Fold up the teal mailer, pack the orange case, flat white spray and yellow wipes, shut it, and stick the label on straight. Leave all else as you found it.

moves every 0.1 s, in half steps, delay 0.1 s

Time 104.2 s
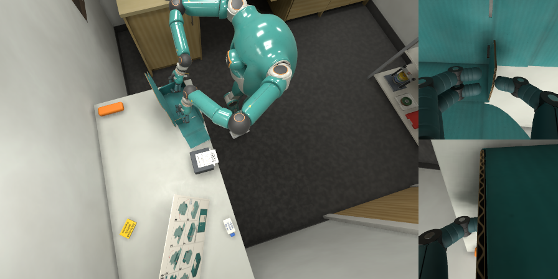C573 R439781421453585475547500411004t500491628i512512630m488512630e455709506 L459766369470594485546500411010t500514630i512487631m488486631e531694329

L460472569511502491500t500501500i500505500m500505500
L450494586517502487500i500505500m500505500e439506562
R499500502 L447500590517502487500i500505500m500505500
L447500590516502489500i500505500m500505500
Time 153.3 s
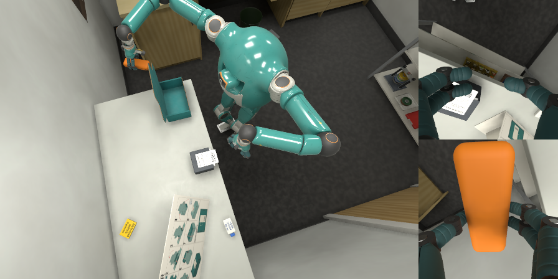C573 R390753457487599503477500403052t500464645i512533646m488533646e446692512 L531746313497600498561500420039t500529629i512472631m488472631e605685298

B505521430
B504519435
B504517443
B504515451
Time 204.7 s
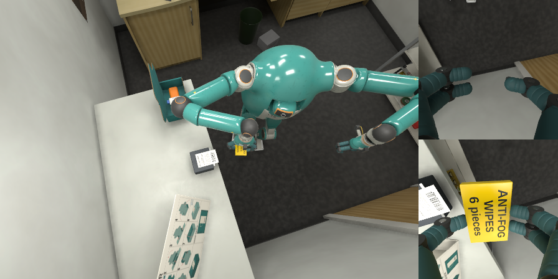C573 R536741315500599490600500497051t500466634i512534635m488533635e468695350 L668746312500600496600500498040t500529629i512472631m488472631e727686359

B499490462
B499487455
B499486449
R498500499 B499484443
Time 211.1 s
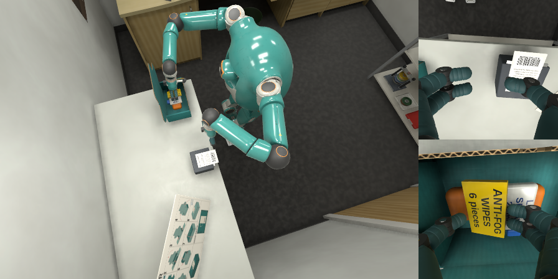C573 R443772409490599495525497403054t500462640i512533638m488534641e452717486 L500746332497600499530500405040t500529629i512472631m488472631e564686291

R500522500t500499500i500512505m500511503e506540489 Le494532494
Ri500513505e511570487 L498498499e487562487
Ri500514505m500510502e511568485 Le485568489
Rm500510502 L497500497
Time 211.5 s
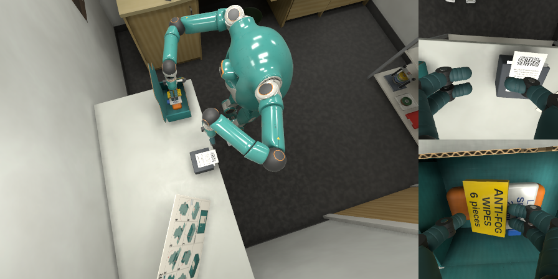C573 R443772409490599494525497403057t500461640i512534640m488536642e454726485 L500746332497600499530500405040t500529629i512472631m488472631e562696289

Ri500515504m500510501
Ri500516504
R502524501i500516504
Rm500503501
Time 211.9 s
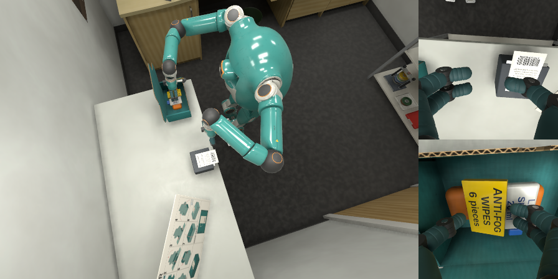C573 R443772409490599494525497403063t500461640i512538640m488544642e454727485 L500746332496600499530500405040t500529629i512472631m488472631e561697289

R503510503508500501500m500501500 L489498502t500505503i500493504m500493504
R508476507512500502500m500498500e492464487 L463492511506502500500t500509509i500485515m500485515
R513442506512500502500t500502495i500495493m500491492e487428487 L440488520510502501500t500519516i500486514m500486514
R519418506508504503500t500510489i500484488m500485488e491414495 L435486523510502501500
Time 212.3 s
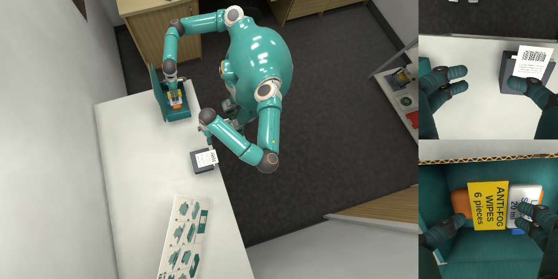C573 R445766410490600499525501403066t500461640i512546643m488542641e452720484 L492744334496600503529504404063t500539638i512459643m488459643e554700289

R522432510503512499500i500483488m500486489e496430505 L435488523508502501500i500494504m500494504
R516466510496522492500i500487493m500488494e499468510 L435490523508502501500
R506494506493532489500i500489498m500490498 L435490523510502501500
R505502504493536489500t500501499i500489499m500495499 L434488520509502503500
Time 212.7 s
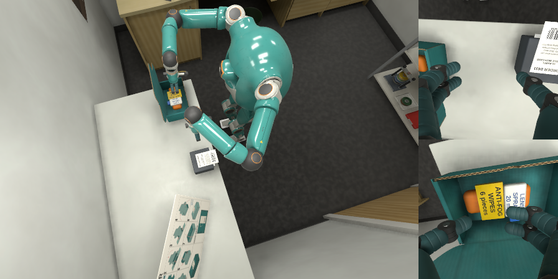C573 R448756411494600498509499400038t500471629i512527631m488526631e452711486 L478741339496599510528511405079t500549646i512453647m488453647e540704293

R507504504493536489500t500503500i500495500m500495500 L436488521509502503500
R509506505491534489500t500505501i500496500m500495500 L437490523510504501500
R509508505491534490500t500508501m500496500 L435490523510502501500
R509510505492534491500t500504499i500499499m500500499 L434490520509502503500
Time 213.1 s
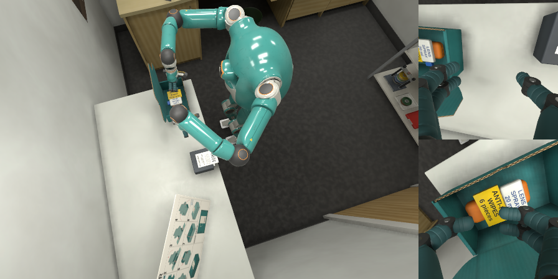C573 R450757412500600493482493402027t500476630i512520631m488520631e452714489 L464738344495598518526519405079t500549646i512453647m488453647e528706299

R511510506493536489500t500501500i500499500m500499500 L434488516508502503500
R511512506493536489500 L434488507506502502500
R511512506492534491500t500501500i500498500m500497500 L434488501504500501500
R511512506491534490500t500501500i500499500m500500501 L434488490502500501500
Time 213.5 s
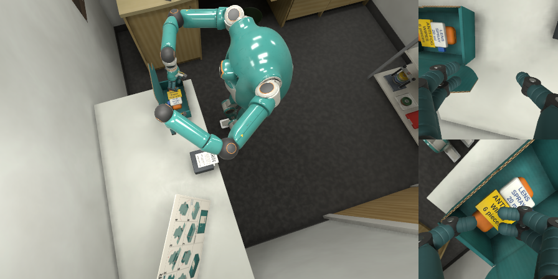C573 R452759413505599487459490409025t500477630i512519630m488520630e453716493 L451736346495597523524523406079t500549646i512453647m488453647e519706304

R508512507491536490500t500503499i500498499m500499499 L434488484
R510512508493536489500t500502500i500501500m500501500 L434490482
R511512506493534489500 L442502485
R511510506491534490500 L459526490
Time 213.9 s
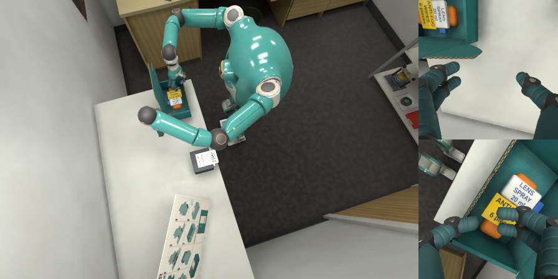C573 R455761415508597478433489427022t500479629i512519630m488519630e455721500 L435734343495597524524524406079t500549646i512453647m488453647e507702316

R511512506492536491500 L476546496
R511512506493534489500 L492556499
R511510506491534489500 L499558502
R513512506491536490500 L501558503
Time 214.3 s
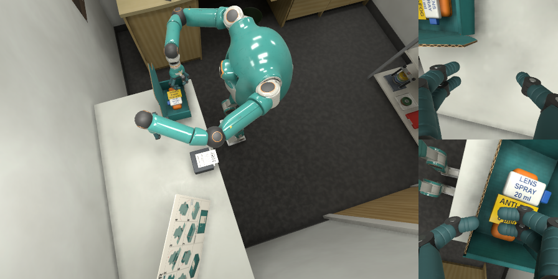C573 R457764416509595470415491448022t500480629i512519630m488519630e457724506 L432745342495597523524524406079t500549646i512453647m488453647e506708317

R513512506492536491500 L501558504
R511512506493534489500 L501558504
R509510505492528491500 L501550503
R505506504497516497500 L502528501
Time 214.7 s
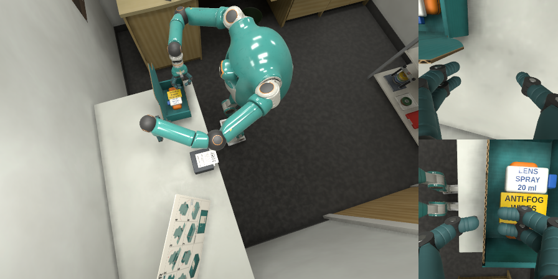C573 R459766417507593463404495471022t500480629i512519630m488519630e460728511 L432757343494597523524524406079t500549646i512453647m488453647e507715315

hold
L500500500
hold
hold
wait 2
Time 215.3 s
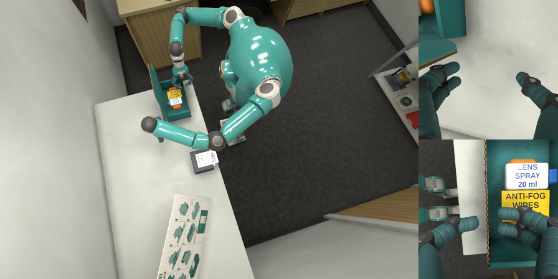C573 R460766417506593463404496473022t500480629i512519630m488519630e460728511 L432758343494597523524524406079t500549646i512453647m488453647e508715315

R502500501 L499500502
hold
hold
R498516499499502502500t500501500i500499500m500498500
R496530499t500503499i500498499
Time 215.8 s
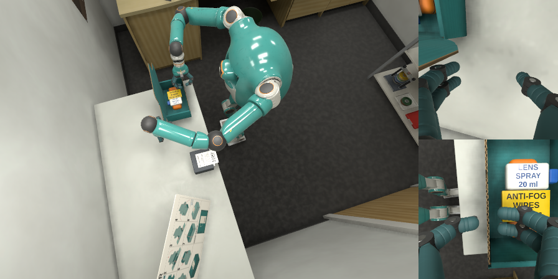C573 R460767417505593463404495474022t500480629i512519630m488519630e460728512 L432758344494597523524524406079t500549646i512453647m488453647e507715316

R497530497499502502500t500503500i500497500m500497500 L500502500
R497520497t500504500i500496500m500495500
R498510499499502502500t500503501i500496501
Rt500503500i500496500m500495500
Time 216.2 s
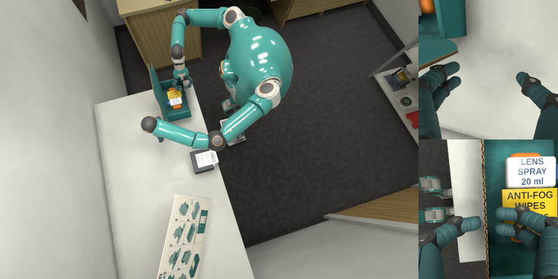C573 R459772416504592462403494475015t500483629i512516630m488516630e461731512 L432758344494597523524524406079t500549646i512453647m488453647e507715316

Rt500503500i500495500m500495500
Rt500503500i500495500m500495500
Rt500503500i500495500m500495500
Rt500501500i500495500m500495500
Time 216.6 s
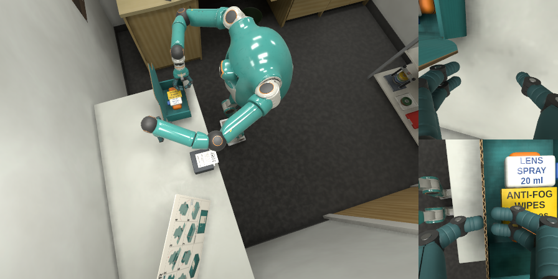C573 R459772417503592462403493475006t500487630i512510630m488509630e461731512 L432758344494597523524524406079t500549646i512453647m488453647e507715316

Rt500498500i500495500m500495500 L504500501
Rt500498500i500495500m500496500 L508500503
Rt500505497i500497498m500497498 L510500501
R500502500t500514492i500492494m500492494 L514500503e511496487
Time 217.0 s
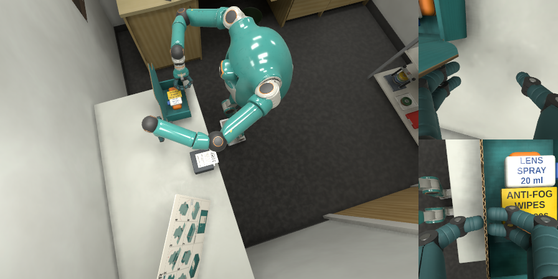C573 R459772417503592462403493475002t500486629i512505630m488505630e461731512 L434758344494597523524524406079t500549646i512453647m488453647e508716314

R500504500t500520487i500488491m500488491 L527500503502500501500
R500508500t500517489m500488492 L537502502504500501500
R500510500i500487492m500487492 L543502504506500502500
R500514500 L542502508506500500500
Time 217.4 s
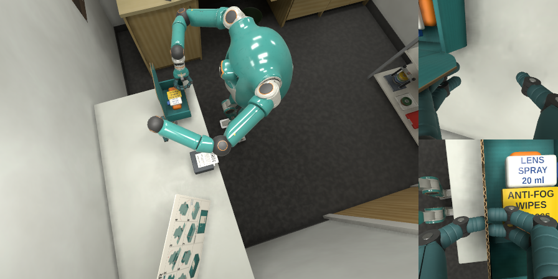C573 R459773417503592462403493476000t500490628i512505629m488505629e461731512 L441758345493596525524526407079t500549646i512452647m488453647e515717308

L539502515506502500500
L537500521506502500500
L533498528506502500500i500499500
L526496534506500502500
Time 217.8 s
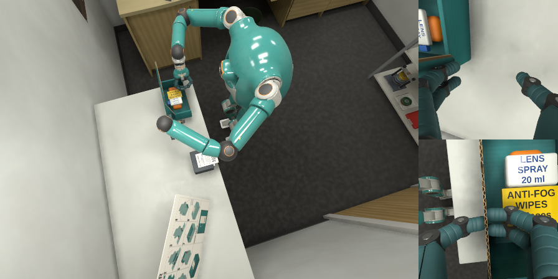C573 R459773417503592462403493475000t500489628i512505629m488505629e461731512 L449758349493595530524530408078t500549646i512454647m488453647e521719304

L518494540506500502500
L514494541
L507496542504502501500i500497499
L502496545
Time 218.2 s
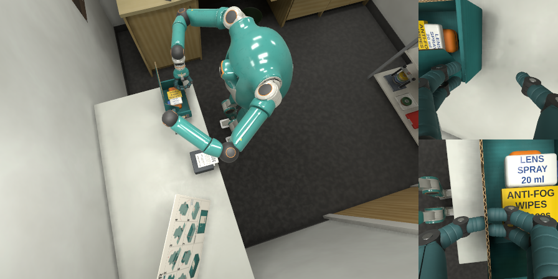C573 R459773417503592462403493475000t500490628i512505629m488505629e461731512 L453757358491594532523534409078t500549646i512454647m488453647e521720304

L494498544i500496499
L488498540i500499500m500497500
L496500507m500496499
L504498470i500501500m500495499
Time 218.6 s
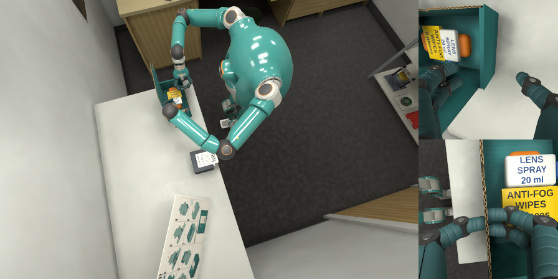C573 R459773417503592462403493476000t500490628i512505629m488505629e461731512 L452757365492594533523534409078t500549646i512451646m488455647e517721307

L504498451498500499500
L496498450m500496500
L488488454496500499500
L485476457t500496499i500505499m500504499
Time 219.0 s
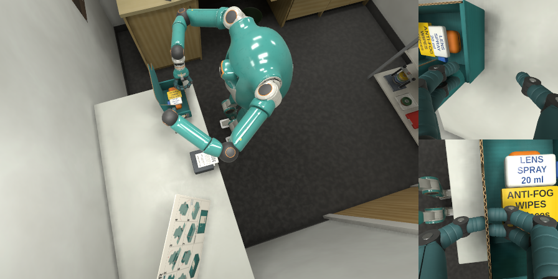C573 R459773417503592462403493476000t500490628i512505629m488505629e461732512 L452755354492595532523533408080t500549646i512452646m488450647e521719304

L482458466494500498500t500490492i500513488m500512491e491464503
L484444480492500499500t500489489i500513488m500512491
L489426507488498504500t500493491i500505493m500507493
L500416532484498505500t500497494i500501496m500504494
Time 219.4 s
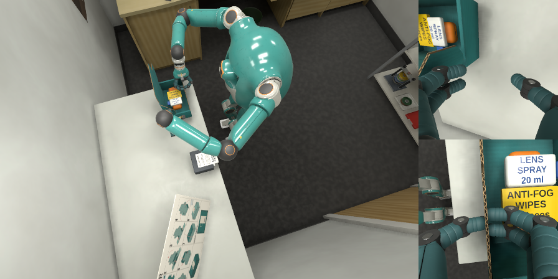C573 R459773417503592462403493476000t500490628i512505629m488505629e461731512 L449743350491596526523528407056t500538636i512465636m488463638e518711305

L504412544481498506500t500498497
L503412547481498506500i500501498e473428529
L499414548481498506500t500499499e475414536
L491416552481498506500t500498504i500504499m500504499e474408546
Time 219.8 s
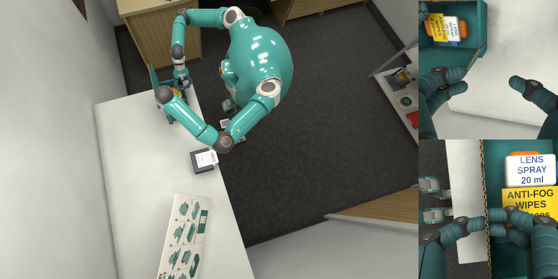C573 R459773417503592462403493476000t500490628i512505629m488505629e461731512 L449724360486598512524515404053t500536633i512465634m488465634e512696312

L476430559478498503500t500502503i500501500m500500499e465408566
L461442565474498502500t500500499i500499500e460406588
L449448569474498502500i500498500e460416607
L445458570476498502500i500499500m500499500e463434616
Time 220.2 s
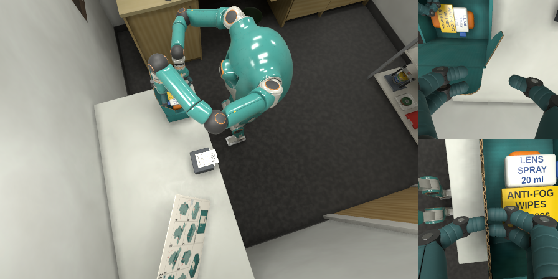C573 R459773417503592462403493476000t500490628i512505629m488505629e461731512 L442710374484599493525497403052t500535634i512466634m488466633e504676330

L450480561482498502500e472456600
L458502549489500502500
L475506525493500502500
hold
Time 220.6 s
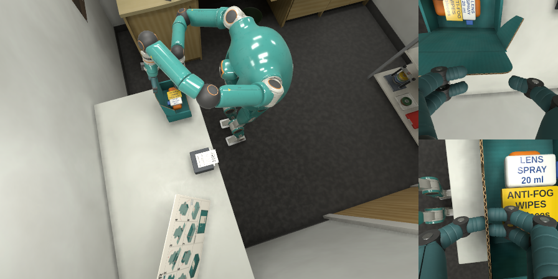C573 R459773417503592462403493475000t500490628i512505629m488505629e461731512 L433708384484597483526487404052t500535633i512466634m488466633e498670348

hold
hold
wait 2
L496502499
hold
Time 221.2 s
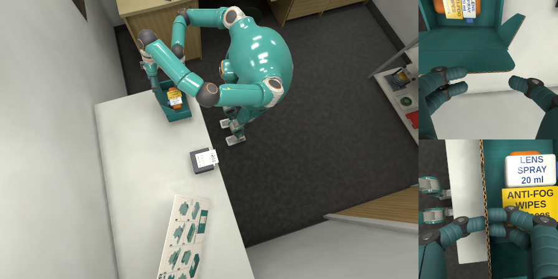C573 R459773417503592462403493476000t500490628i512505629m488505629e461731512 L433708384483597482526487404052t500535633i512466634m488466633e498670348

hold
hold
L494516494500498500500
L491528489500496500500
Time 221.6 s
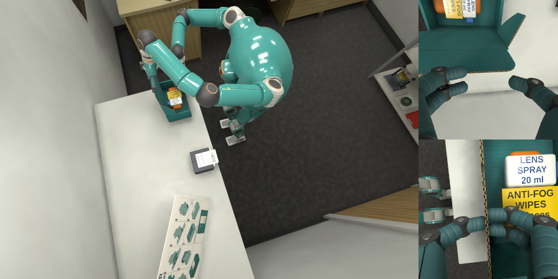C573 R459773417503592462403493476000t500490628i512505629m488505629e461731512 L432709383483597482526487404052t500535633i512466634m488466633e498671348

L491530489
Rt500516490m500486491 L496524494
L516516501501500503500
L535512508500500506500
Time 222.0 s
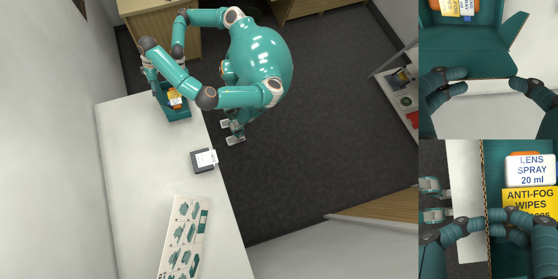C573 R459773417503592462403493475000t500490628i512505629m488505629e461731512 L433713382482597482528487405052t500535632i512466634m488466633e498673344

L543516510497500509500
L544522513498500512500e515494467
L542526512498500512500t500501502e518494466
L540530512497502514500t500501503
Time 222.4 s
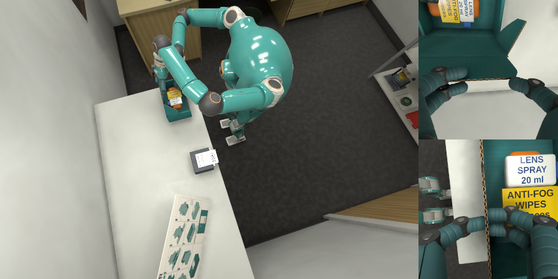C573 R459773417503592462403493476000t500490628i512505629m488505629e461731512 L443715385473594479529487405052t500535630i512466634m488466633e502671337

L534540512496502518500
L528550510497502522500t500501504
L523560508496502524500
L520554505495502528500t500500504
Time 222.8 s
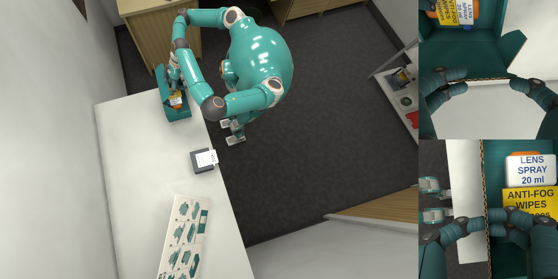C573 R459773417503592462403493475000t500490628i512505629m488505629e461732512 L450722387460588475530487405053t500536632i512466634m488466633e504671334

L518550504494502530500t500501503
L513552504492504529500
L506554502493504527500m500500501
L497554501494502525500
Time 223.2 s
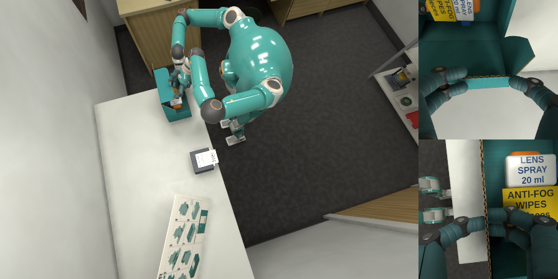C573 R459773417503592462403493475000t500490628i512505629m488505629e461732512 L453733388439574471531488406053t500536635i512466634m488466633e502676333

L494554500494502523500
L492550497494502519500t500500499m500499501e485524514
L494532498496502511500t500499498m500498501
Lt500499498m500498501
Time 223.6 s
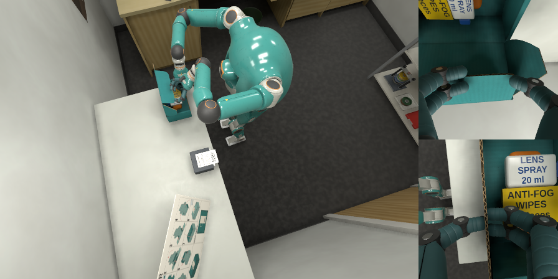C573 R459773417503592462403493475000t500490628i512505629m488505629e461731512 L452741388429563469532489406052t500536634i512466634m488467633e499680335

hold
Lm500497501
L498500499501500496500
L504478501502498488500m500496501
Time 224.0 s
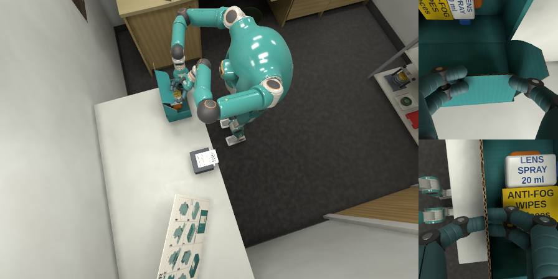C573 R459773417503592462403493475000t500490628i512505629m488505629e461731512 L452742388429564470531490406052t500535633i512466634m488467633e499681335

L507452504505498479500
L503440503507498473500m500497501
Rt500512493i500491495m500489493 L497438501508498471500
R498510499t500504498i500496499m500496498 L494440500510500470500m500498501
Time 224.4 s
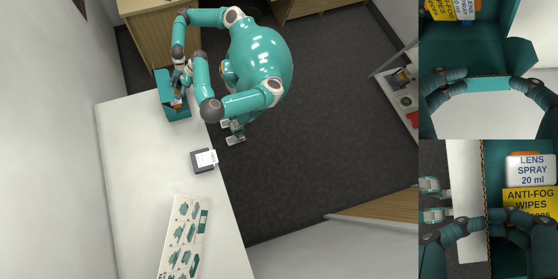C573 R459773417503592462403493475000t500490628i512505629m488505629e461731512 L453730389443577472531488406053t500535633i512466634m488464634e503673333

R497508501t500499500i500501500m500501500 L491442495514500471500
R497504501500498500500t500498500i500502500m500502500 L496450486521502475500m500501500
R497500501500496500500t500497500i500504500m500504500 L504460482526502479500t500496497i500504497m500506496
R497488501499494502500t500496500i500505500m500505500 L516486489528492486500t500488496i500512497m500513496
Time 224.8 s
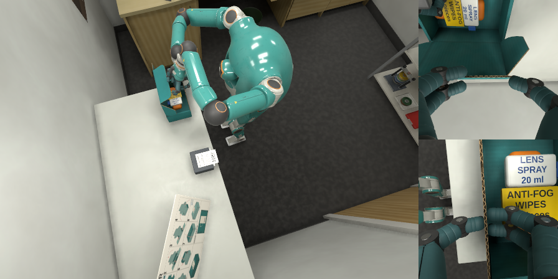C573 R459773417504592462404493474001t500487628i512506629m488506629e461731512 L453720387458589483528495404053t500535633i512466634m488464635e506671329

R499472504499488504500t500488501i500514501m500515501 L526508498527480490500t500489497m500513497
R498454506500480506500t500479501i500522501m500522501 L532522505524474491500i500510499m500510499
R492440510501474511500t500480507i500527510m500527510 L533528507523472493500t500495500e514506477
R476434528503468509500t500478515i500524515m500524515 L534532505523472493500t500496499i500501499m500501499e514510477
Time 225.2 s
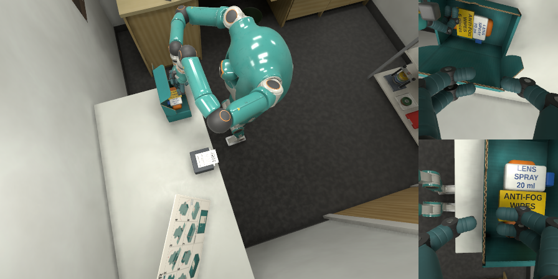C573 R458765418504592462408489463032t500473630i512522630m488522630e460728513 L459721387466594496542511410030t500524629i512478631m488477631e510674323

R462436550506466508500t500483515i500517513m500517513 L532532505523472493500t500491497i500504498m500504498
R451438564508466509500 L525534506523472493500t500498500i500502500m500503500
R447444569508466507500i500507503m500507503 L519538506522470491500t500498498i500505498m500506498
R447444569508466507500i500505502m500505502 L511536506518470489500t500503502i500500501m500501501
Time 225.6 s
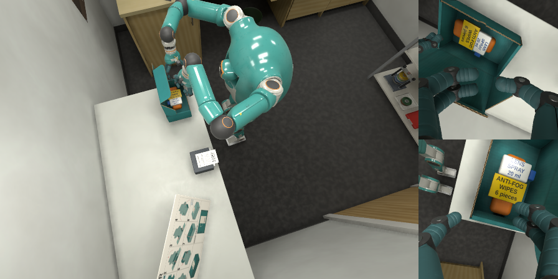C573 R449750429506594467421484441073t500452645i512543645m488543645e461717517 L466729389470595505561523425020t500518628i512481630m488481630e513677318

R447442569508466509500 L507536504516470489500t500497499i500504499m500504499
R444444566509466510500t500500499 L503540505516468489500t500502501i500499501m500498501
R441450556508466509500 L501540504516468489500t500501501i500499501
R437462536506466508500 L499540504516468489500
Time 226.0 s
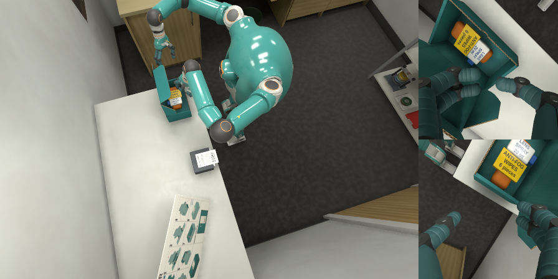C573 R435736446507597475443483420079t500452645i512548647m488548646e463708522 L467738390477597512581526448020t500519629i512482630m488482630e512684315

R434476514501464509500e486482474 L497540503516468491500
R430486500499464508500e482478466 L497540503516470491500
R427490492499464510500e479484457 L497540503516470489500e501522492
R428492488499464510500e479490449 L497540503516468489500
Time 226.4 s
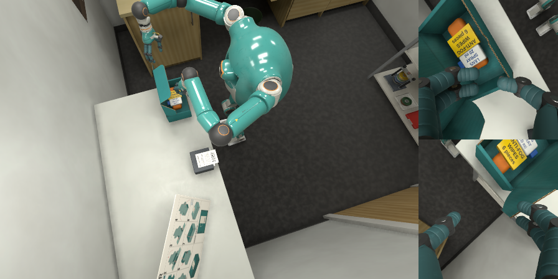C573 R422732447508597477464481409079t500452645i512548647m488548646e460705517 L467745391481596518592524469022t500520630i512481630m488481630e511688314

R432500490499464510500 L497540503516468489500
R444522490497464509500 L499542504516468489500
R461548491497464509500 L498542506516468489500
R475570494499464510500 L498540506516470491500
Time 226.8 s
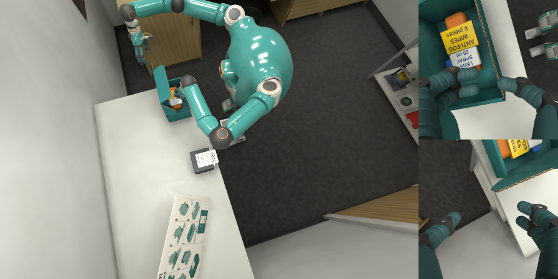C573 R409735445508597477492477403079t500452645i512548647m488548646e456704506 L466754392484595525598518496022t500520630i512481630m488481630e512694312

R485582495499464510500 L499540504516470491500
R491586495497466509500 L499540504516468489500
R491580495497468508500 L499536504516470491500
R495552496498480506500 L499524502510482495500
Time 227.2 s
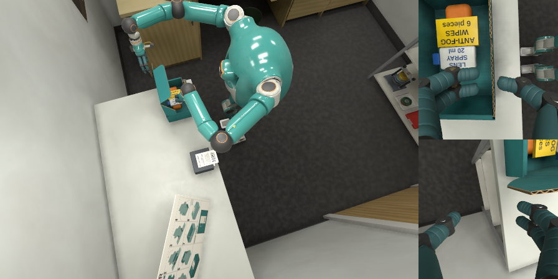C573 R405752444507597477519476405079t500452645i512548647m488548646e455712505 L466763394484593533597509521022t500520630i512481630m488481630e513701310

R498518499
L500500500500500500500
hold
hold
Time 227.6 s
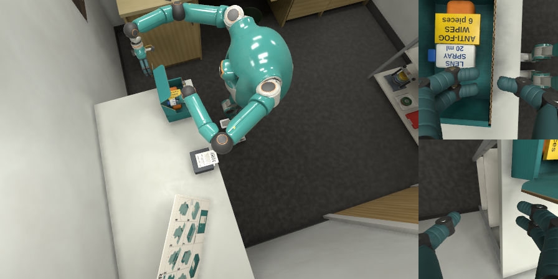C573 R405756444507597477525476406079t500452645i512548647m488548646e456715505 L466765394484592535596507526022t500520630i512481630m488481630e513703309

hold
hold
L502498501
hold
hold
